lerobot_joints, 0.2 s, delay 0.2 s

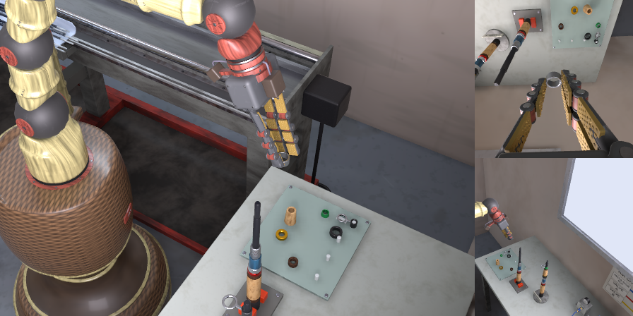R joints 19 7 9 73 -1 68 1, 648 -213 401, 37 -14 -92, 34 94 -1, 25. Torso joints 17. Camera 707 -913 1166, -13 65 -75, 98 20 0
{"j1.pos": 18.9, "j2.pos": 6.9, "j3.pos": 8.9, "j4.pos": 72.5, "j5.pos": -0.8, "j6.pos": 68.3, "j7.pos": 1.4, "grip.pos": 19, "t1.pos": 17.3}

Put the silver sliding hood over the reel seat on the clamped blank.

{"j1.pos": 26.5, "j2.pos": 11.8, "j3.pos": 5.1, "j4.pos": 63.8, "j5.pos": 2.1, "j6.pos": 76.0, "j7.pos": -6.4, "grip.pos": 14, "t1.pos": 17.3}
